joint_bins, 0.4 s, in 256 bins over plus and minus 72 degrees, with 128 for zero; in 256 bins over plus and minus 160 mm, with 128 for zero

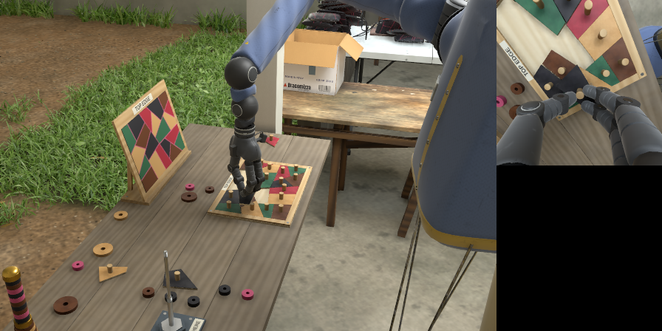R joints 100 51 -128 118 -60 -8 13, 615 -330 83, 1 0 -100, -76 65 -1, 8, tips 0 -16 176, 15 15 178, -15 15 178. Torso joints 835. Base. Camera 358 1130 966, 15 -87 -48, -99 -17 0

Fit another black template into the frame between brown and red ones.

122 144 135 129 123 124 101 10 128 128 128 128 128 128 128 128 128 126 128 128 128
